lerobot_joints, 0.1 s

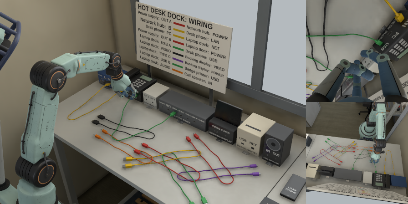R joints -6 5 94 -4 51 8, 543 42 103, 29 0 -96, 96 0 29, 28, tips 0 28 102, 16 9 147, -17 9 147. Torso joints 41. Base. Camera -504 -1129 1179, 59 56 -58, 65 -75 -7
{"j1.pos": -5.9, "j2.pos": 5.2, "j3.pos": 93.7, "j4.pos": -4.0, "j5.pos": 50.7, "j6.pos": 7.9, "grip.pos": 20, "thumb_x.pos": 0.0, "thumb_y.pos": 28.4, "thumb_z.pos": 102.3, "index_x.pos": 16.2, "index_y.pos": 9.4, "index_z.pos": 146.5, "middle_x.pos": -16.6, "middle_y.pos": 9.5, "middle_z.pos": 146.5, "t1.pos": 41.4, "forward.pos": 0.0, "left.pos": 0.0, "turn_left.pos": 0.0}

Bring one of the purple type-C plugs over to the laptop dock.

{"j1.pos": -4.6, "j2.pos": 4.3, "j3.pos": 94.4, "j4.pos": -3.4, "j5.pos": 51.3, "j6.pos": 6.4, "grip.pos": 20, "thumb_x.pos": 0.0, "thumb_y.pos": 28.4, "thumb_z.pos": 101.7, "index_x.pos": 16.6, "index_y.pos": 8.7, "index_z.pos": 146.4, "middle_x.pos": -16.6, "middle_y.pos": 9.6, "middle_z.pos": 146.5, "t1.pos": 41.3, "forward.pos": 0.0, "left.pos": 0.0, "turn_left.pos": 0.0}
